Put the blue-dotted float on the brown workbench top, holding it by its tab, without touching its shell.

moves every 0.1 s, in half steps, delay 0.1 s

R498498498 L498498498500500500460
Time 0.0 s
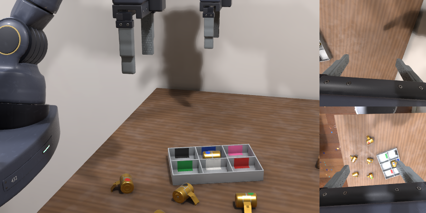C521 R493552439500600500523500597110e419483413 L533566529500600500523500597110e457491544

L496500489500490500460
L495504473500474500460
L493510454500460500500
L492516438500450500460
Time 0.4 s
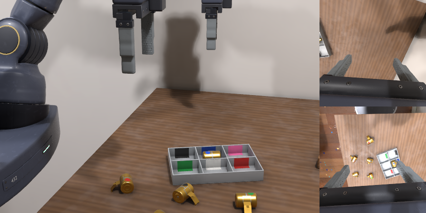C521 R493552439500600500523500597110e419483413 L532566525500600500509500600090e458491543

R498500500 L490520427500448500460
L488522419500446500460
L488526415500446498470
L490528416500448498500
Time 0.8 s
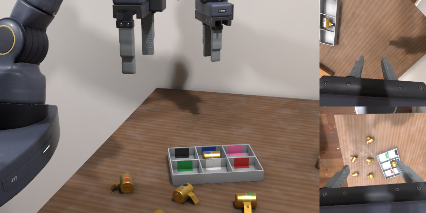C521 R493552439500600500523500597110e419483413 L530572507500600500465500594025e460491534

L488532417500446500500
L491532420500448500500
L491534420500448500500
L489538423500448498500
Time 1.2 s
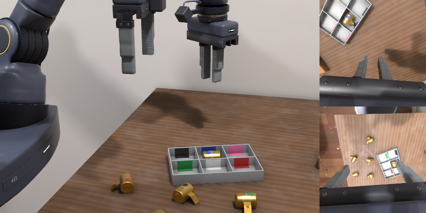C521 R493552439500600500523500597110e419483413 L529579491500600500435499576024e463492525

L489544423498446498500
L490546429498446500500
L492548436500446500500
L492550447500446498500
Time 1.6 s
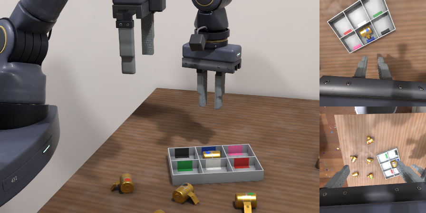C521 R493552439500600500523500597110e419483413 L527589474499600500410500544024e466496513

L495544462500450498500
L495540474500450500500
L497528486498458500500
L497518496498468498500
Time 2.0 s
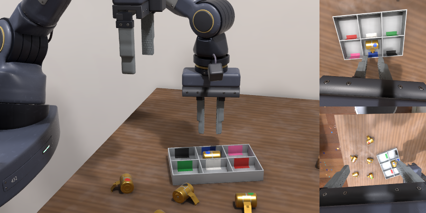C521 R493552439500600500523500597110e419483413 L526599467500600501400500507024e468500502

L498510500500480498500
L498504500500492500500
L498500500500498500500
hold
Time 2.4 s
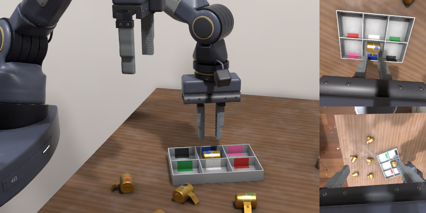C521 R493552439500600500523500597110e419483413 L526601466500600500400500494024e468501500

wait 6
L498506502500498500500
L499514504
L499520504
L496520503
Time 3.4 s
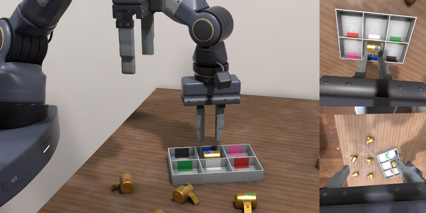C521 R493552439500600500523500597110e419483413 L526603467500600500400500493024e468502499

L498518500
L498516500
L498516502
L498514502
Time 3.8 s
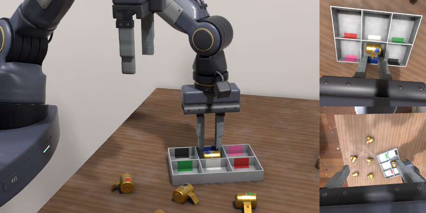C521 R493552439500600500523500597110e419483413 L526607467500600500400500493024e470504499

L498510502
L498508502
hold
L498500500
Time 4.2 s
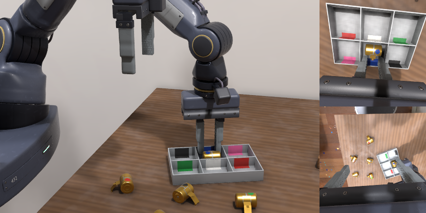C521 R493552439500600500523500597110e419483413 L526610467500600500400500493024e470505498

L498498500500500500497
hold
hold
L498498500500500500497
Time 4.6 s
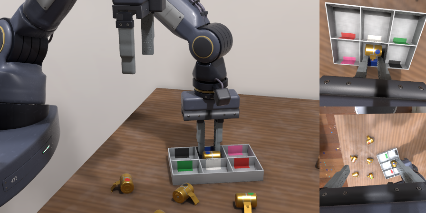C521 R493552439500600500523500597110e419483413 L526610467500600500400500493021e470505498

hold
L498498500500500500497
hold
L498500500500500500497
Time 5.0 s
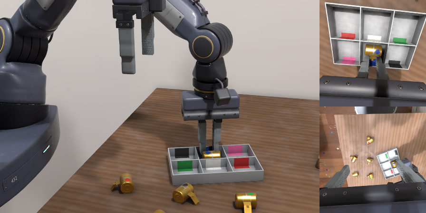C521 R493552439500600500523500597110e419483413 L526610467500600500400500493015e470505498

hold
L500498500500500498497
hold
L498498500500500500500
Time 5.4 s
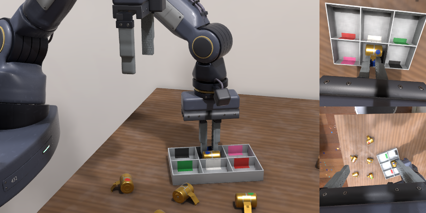C521 R493552439500600500523500597110e419483413 L526610467500600500400500493012e470504498

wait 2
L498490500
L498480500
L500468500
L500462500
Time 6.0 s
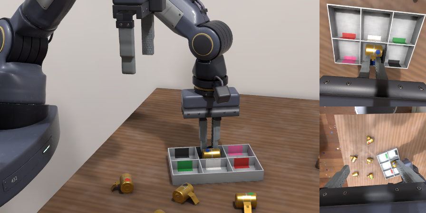C521 R493552439500600500523500597110e419483413 L526607467500600500400500493012e469503499

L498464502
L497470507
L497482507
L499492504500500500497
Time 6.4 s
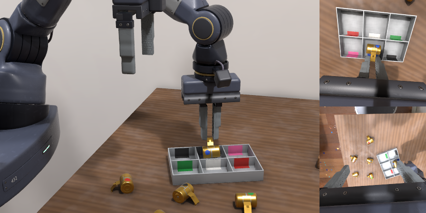C521 R493552439500600500523500597110e419483413 L526601468500600500400500493009e467501500

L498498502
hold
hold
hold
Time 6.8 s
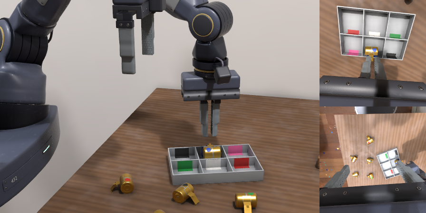C521 R493552439500600500523500597110e419483413 L526600468500600500400500493007e467500501

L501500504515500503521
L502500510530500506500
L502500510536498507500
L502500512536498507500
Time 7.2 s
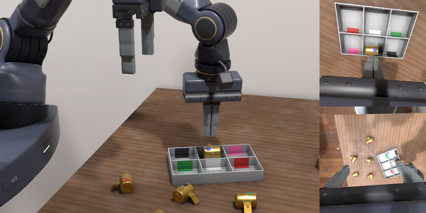C521 R493552439500600500523500597110e419483413 L526600469498599511400498493001e468503496

L500500510529500504500
L497500507521500502500
L499498504513500502500
hold
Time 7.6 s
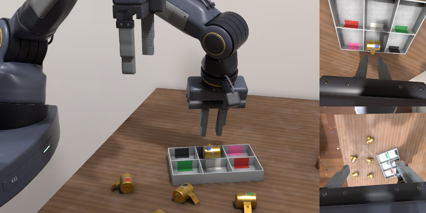C521 R493552439500600500523500597110e419483413 L527600471493594533400496492022e469511486

hold
hold
L497506505495500495500
L495510507490498492500
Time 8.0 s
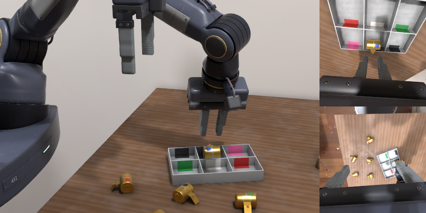C521 R493552439500600500523500597110e419483413 L527600471494594534400496492022e468510486

L496512509493498493500
L498516509495498495500
L498522509
L498522509
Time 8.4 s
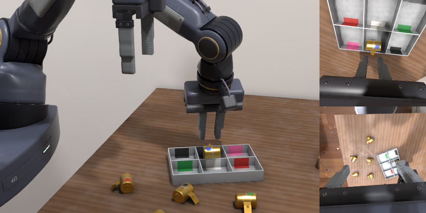C521 R493552439500600500523500597110e419483413 L526603473497596529400500490022e468508487

L497520507
L497518507
L499512504
L499508504
